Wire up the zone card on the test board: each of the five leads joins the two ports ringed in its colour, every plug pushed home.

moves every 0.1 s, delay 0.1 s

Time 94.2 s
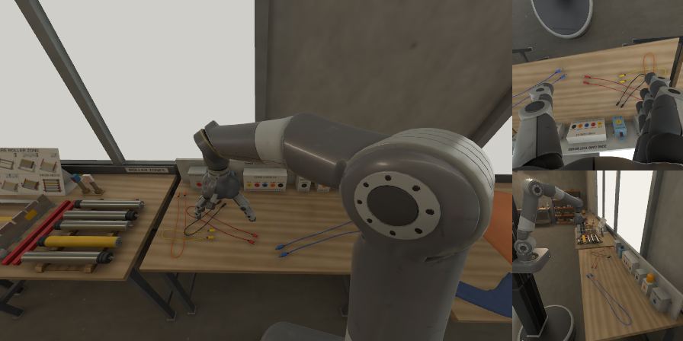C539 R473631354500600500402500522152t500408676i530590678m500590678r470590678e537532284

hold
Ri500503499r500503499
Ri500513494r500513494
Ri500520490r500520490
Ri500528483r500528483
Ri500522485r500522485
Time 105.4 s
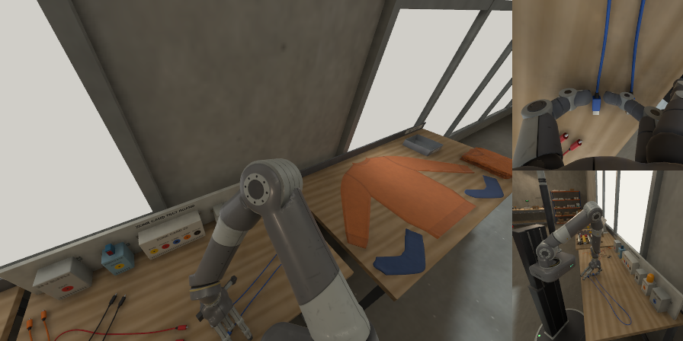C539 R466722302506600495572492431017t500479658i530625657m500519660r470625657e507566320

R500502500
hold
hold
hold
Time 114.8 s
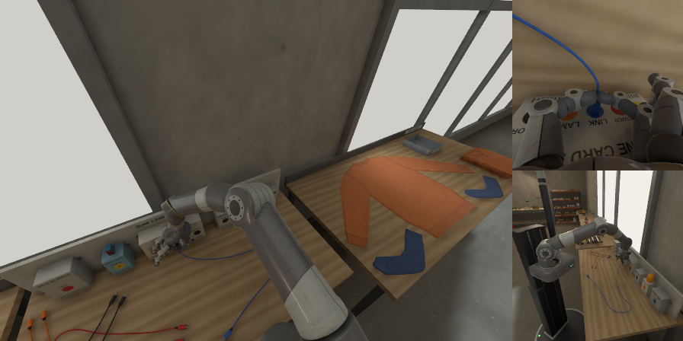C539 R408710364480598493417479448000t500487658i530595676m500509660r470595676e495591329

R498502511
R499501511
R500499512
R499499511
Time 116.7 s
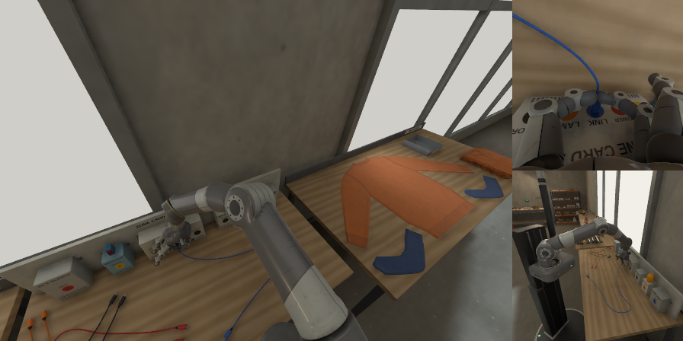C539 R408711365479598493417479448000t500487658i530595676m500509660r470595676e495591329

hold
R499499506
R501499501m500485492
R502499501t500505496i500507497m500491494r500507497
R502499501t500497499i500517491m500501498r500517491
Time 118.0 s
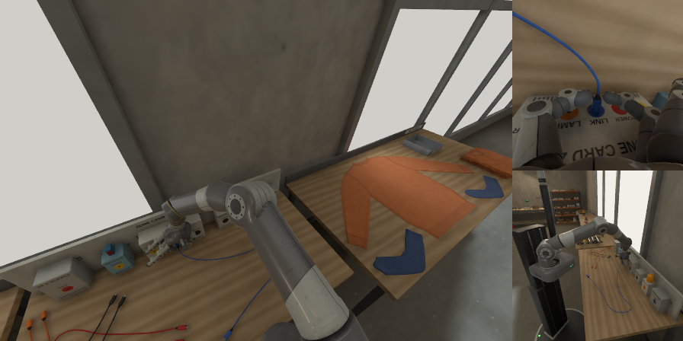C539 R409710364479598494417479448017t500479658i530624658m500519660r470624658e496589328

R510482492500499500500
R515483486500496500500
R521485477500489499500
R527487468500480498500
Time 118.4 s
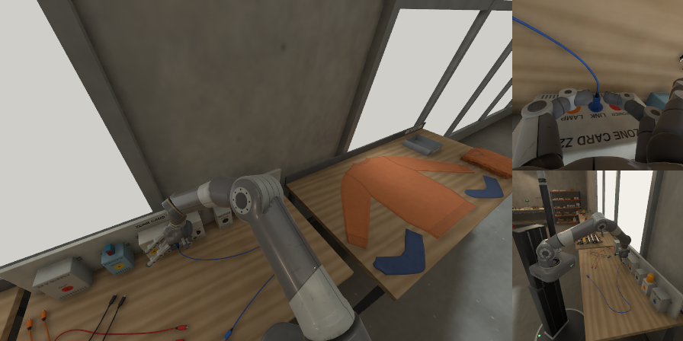C539 R413703361479598494419479446017t500479658i530624657m500519660r470624657e501581327

R534490460500472497500
R539493454500466497500
R542496451501464497500
R543497450501464497500
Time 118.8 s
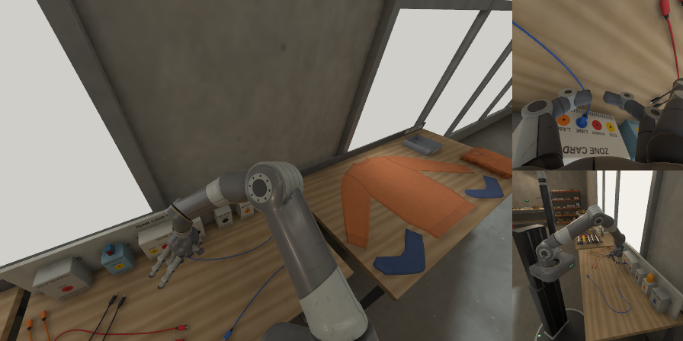C539 R427699343486598488446482418017t500479658i530625657m500519660r470625657e511570324

R542498449501464497500
R542499450502464498500
R543501450502464498500
R543501450502463498500
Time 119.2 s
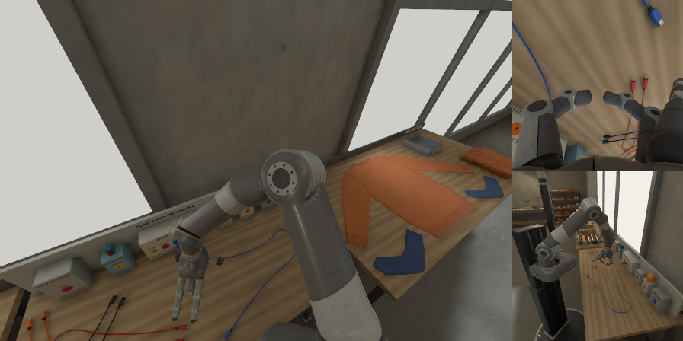C539 R446698321495599487497487401017t500479658i530625657m500519660r470625657e519560319

R540502452502463498500
R536504454502464499500
R530506459502466499500
R526508466502469499500
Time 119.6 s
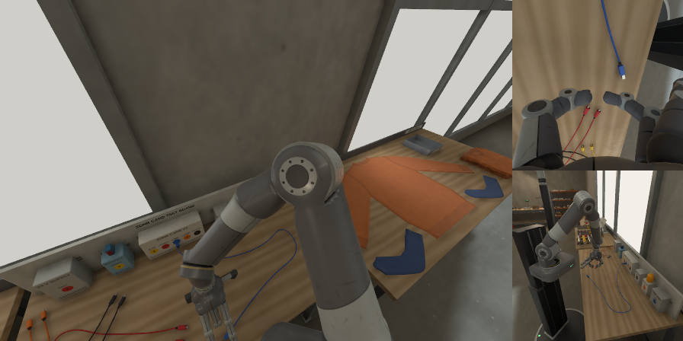C539 R464699300503600491551491414017t500479658i530625657m500519660r470625657e522551312

R521509475501480500500
R517509484499492500500
R510506493
R503502498
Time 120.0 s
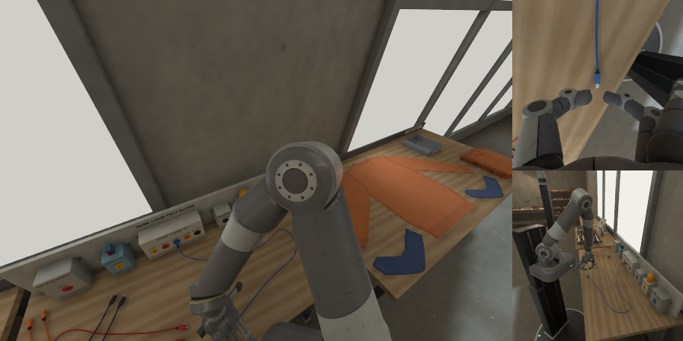C539 R474703289505600495575492434017t500479658i530625657m500519660r470625657e519549308

hold
hold
R499512501502500501500
R499524502503500502500
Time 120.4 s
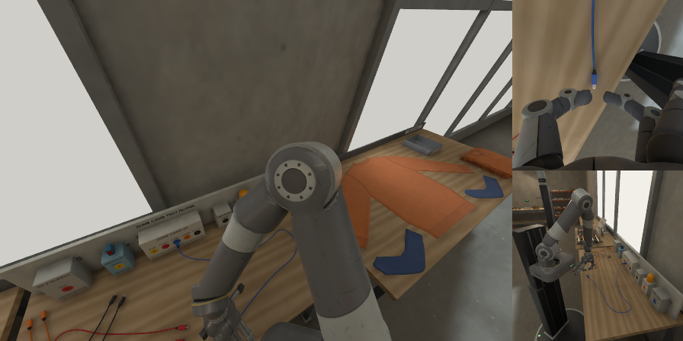C539 R475703288506600494575492434017t500479658i530625657m500519660r470625657e519549308

R498531500503499502500
R499531501503499502500
R500526500
R500519500
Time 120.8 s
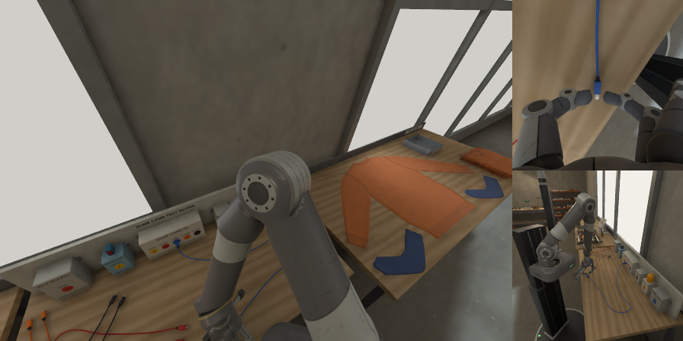C539 R474716289503600498576497435017t500479658i530625657m500519660r470625657e505555308

R500512500
R501506500
R501503500
hold
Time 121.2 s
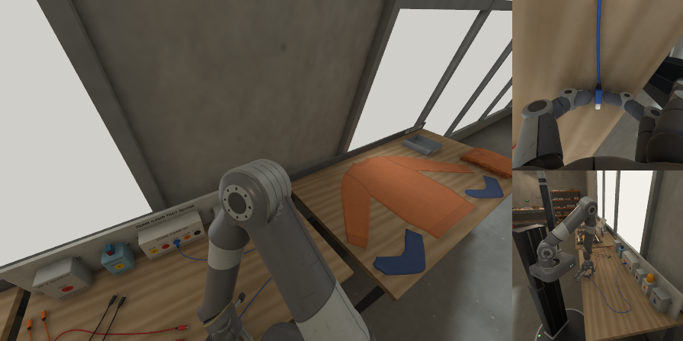C539 R474722289502600499576497435017t500479658i530625657m500519660r470625657e499560309

hold
R500500499
R502498497
R505497496
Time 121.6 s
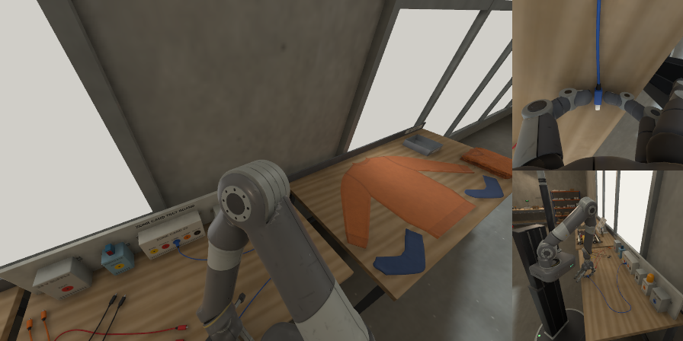C539 R474722288502600499576497435017t500479658i530625657m500519660r470625657e499560309

R506496496
R506495496
R506496495
R507497494
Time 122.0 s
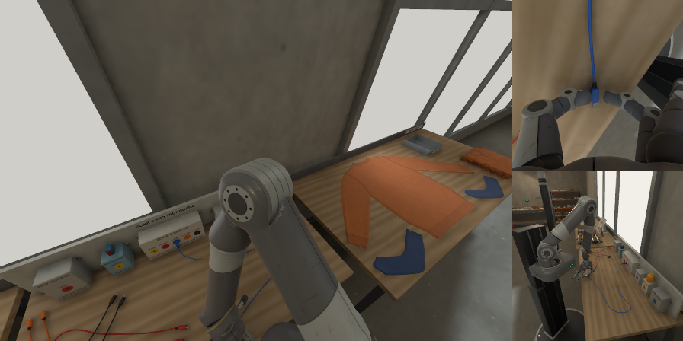C539 R477721287502600499576498435017t500479658i530625657m500519660r470625657e499558307

R507498493
R508499493
R508500494
R506500495
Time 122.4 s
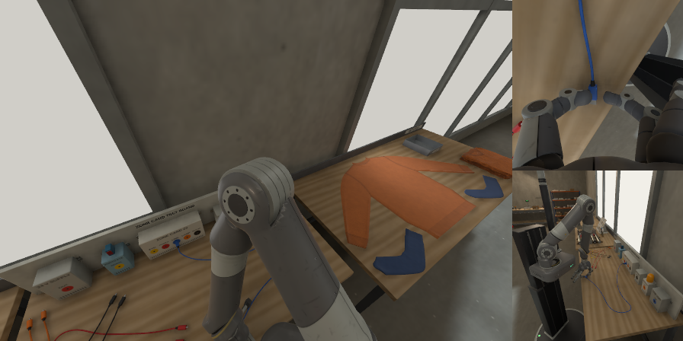C539 R480720284502600499576498435017t500479658i530625657m500519660r470625657e500557306

R504494496
R501487499
R496479503e519483492
R492473506e529481495
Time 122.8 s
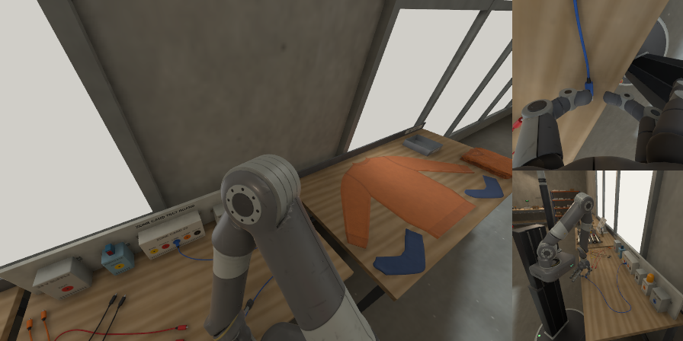C539 R481716283502600499576498435017t500479658i530625657m500519660r470625657e502554303

R491471507e532482498
R491473507
R494483505
hold
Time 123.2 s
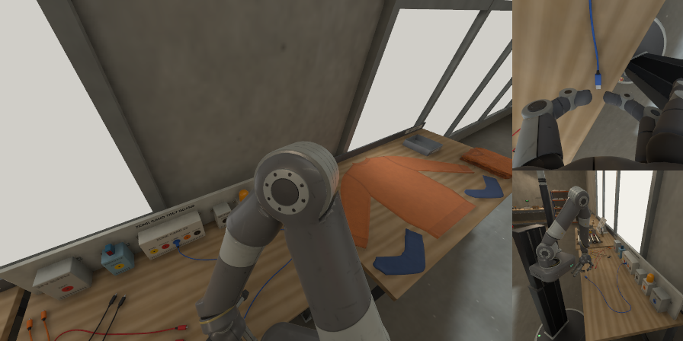C539 R477704286502600499576498435017t500479658i530625657m500519660r470625657e514546301

R499500500
hold
R501502500
R506512504499498499500
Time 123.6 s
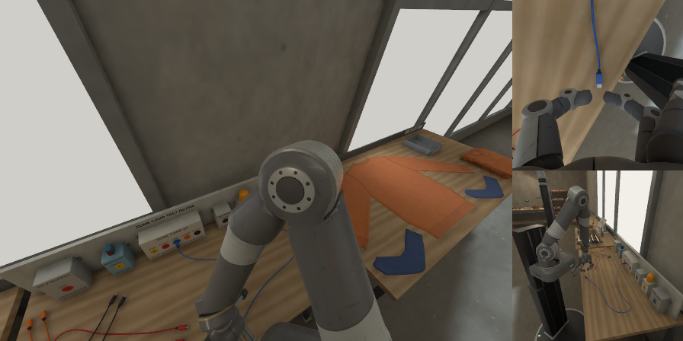C539 R477704286502600499576497435017t500479658i530625657m500519660r470625657e516545301

R510524508498496498500
R509532508497495498500
R507533505498496498500
R504526502499498499500
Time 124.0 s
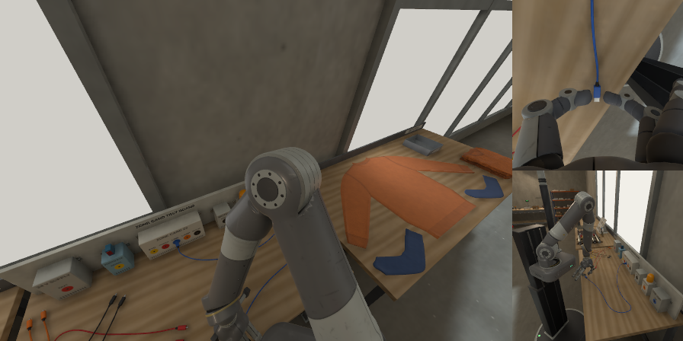C539 R480715288505600496579493439017t500479658i530625657m500519660r470625657e511553308

R501518501500499500500
R501512500
R501507500
R500503500
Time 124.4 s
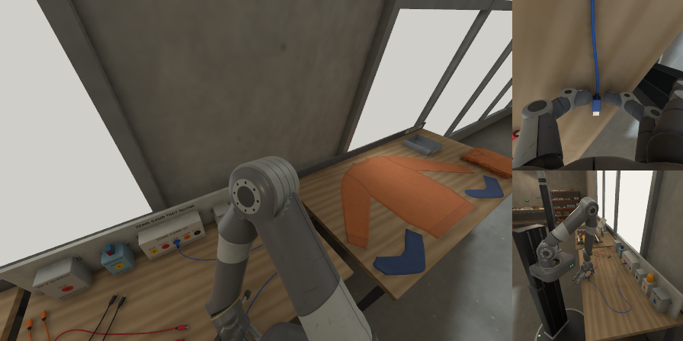C539 R481723289506600495580492441017t500479658i530625657m500519660r470625657e503560312

R500502500
hold
hold
hold
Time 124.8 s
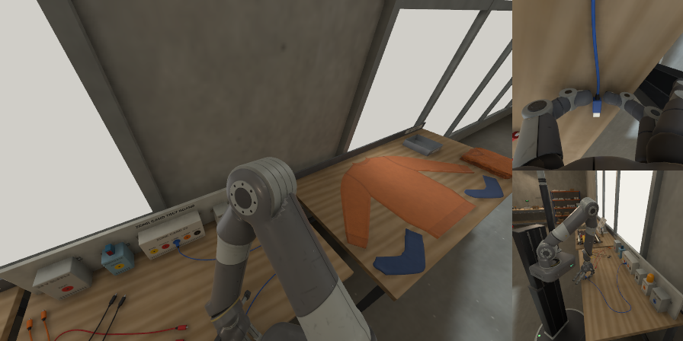C539 R481723289506600495580493441017t500479657i530625657m500519660r470625657e502560312

Rt500503501m500496500
Rt500504500m500495500
hold
Rt500503500m500495500
Rt500503501m500495500
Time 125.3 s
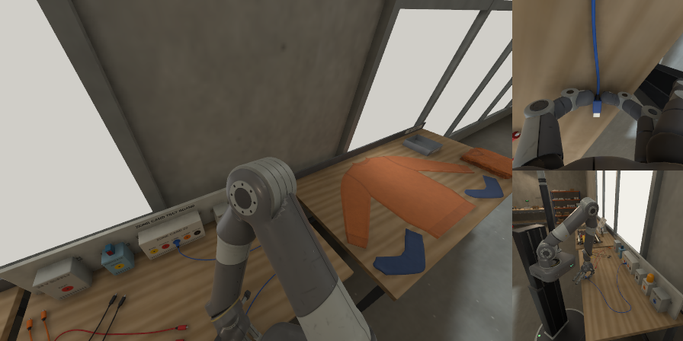C539 R481723289506600495580493441010t500482657i530625657m500515660r470625657e502561311

Rt500498501m500499500
Rt500502499i500498502m500495497r500498502
Rt500505497i500493506m500490494r500493506
Rt500508496m500486493
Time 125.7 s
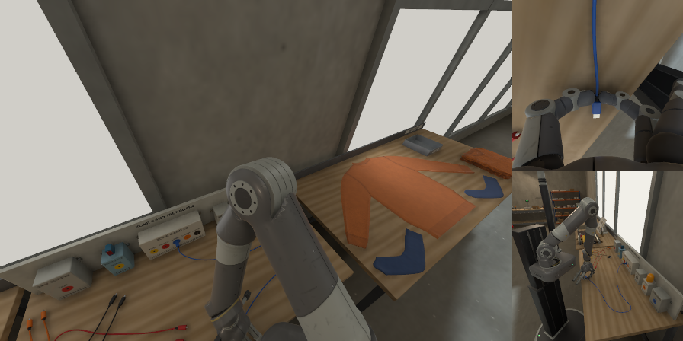C539 R481723289506600495580493441005t500484657i530624657m500512659r470624657e502561311

Ri500492506m500490495r500492506
R500499500i500492506r500492506
R500496500t500508497i500492506m500490495r500492506
R500493500i500492505m500489494r500492505
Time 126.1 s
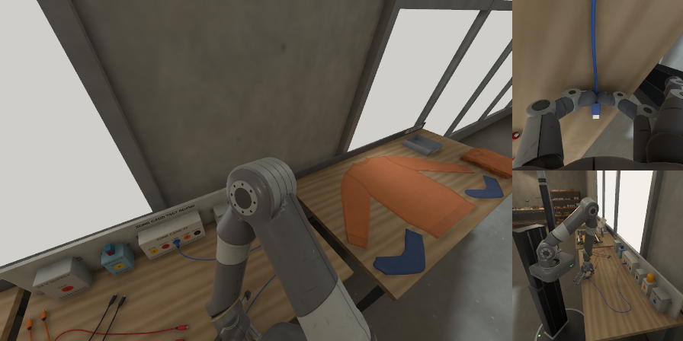C539 R481723289506600495580493441000t500485657i530615665m500508658r470615665e502561312

R501487500t500508496i500492505r500492505
R501483499t500508496i500492505m500488494r500492505
R500481500i500492505r500492505
R500482500i500493504m500487493r500493504
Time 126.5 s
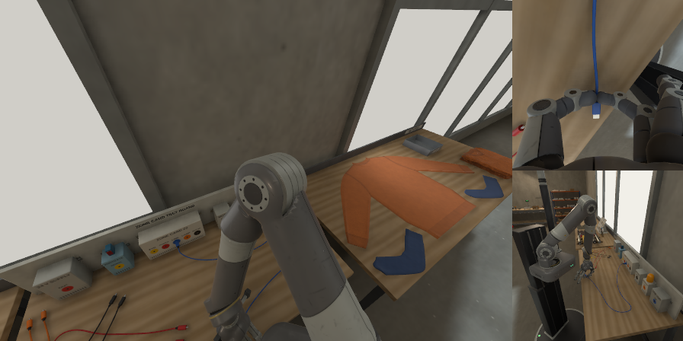C539 R481718289506600495580493441000t500486657i530606671m500508659r470606671e507556310

R500489500t500509495i500496502r500496502
R500496500i500498501r500498501
Ri500498501r500498501
Ri500498501r500498501
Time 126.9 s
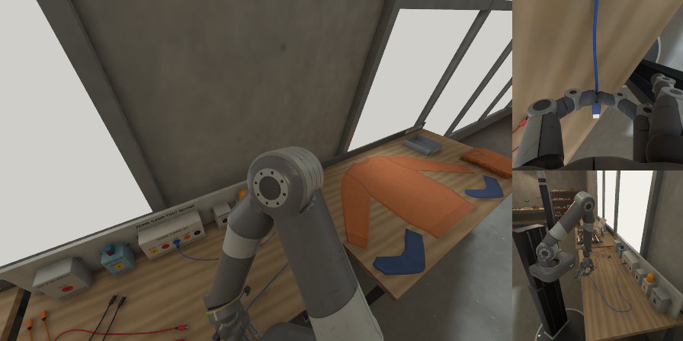C539 R481713289506600495580493441000t500486658i530599675m500508659r470599675e512553309

R499499501
R494493505
R490487512500501500500
R491485523500505500500
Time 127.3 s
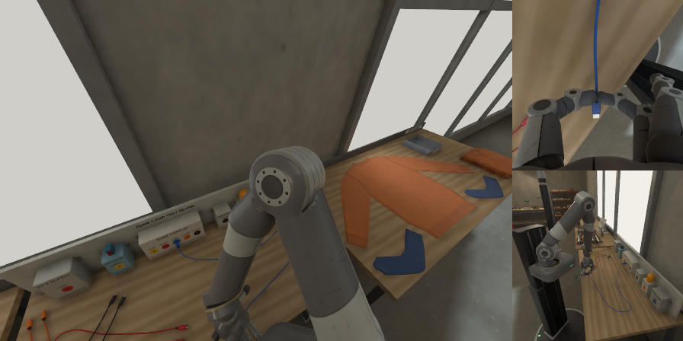C539 R480711290506600495580493441000t500486658i530598675m500508659r470598675e513552309

R496486534499511500500
R511488542499518500500
R527491547499524500500
R535494549499527500500
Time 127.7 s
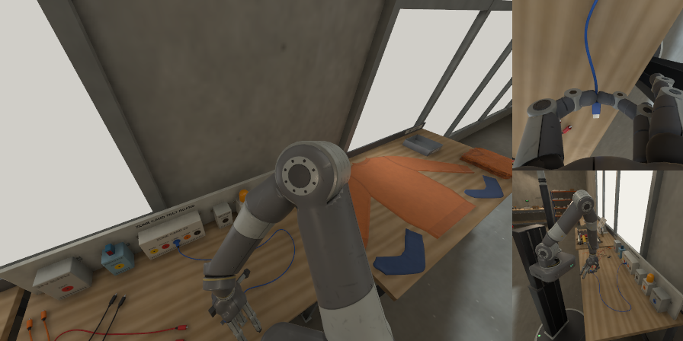C539 R480705304505600494569492428000t500486658i530598676m500508659r470598676e526551312

R536497551499527500500
R534499553499527500500
R531500554499528501500
R530500554499527501500
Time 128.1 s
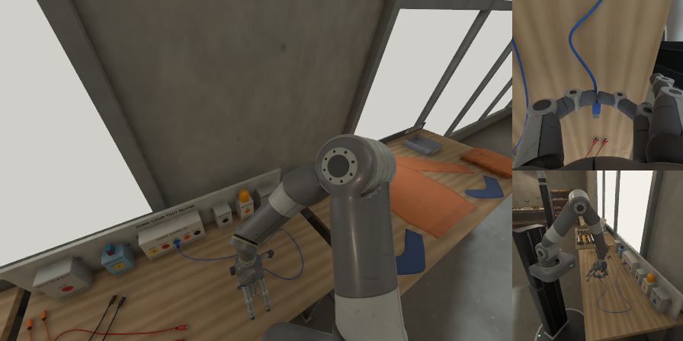C539 R495703326502599490534490406000t500486658i530598676m500508659r470598676e544551316

R528501555499526500500
R526502556500526500500
R525503557500526500500
R524503557500525501500
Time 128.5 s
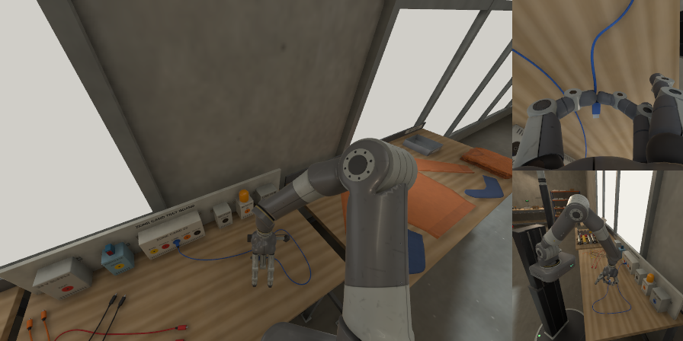C539 R507704351496599489493488401000t500486658i530598676m500508659r470598676e556557320

R523504558500525501500t500507497m500490495
R523505558500525501500t500504498i500502498m500494497r500502498
R521505558501525501500t500503498i500507496m500496498r500507496
R520505558501525501500i500511494r500511494
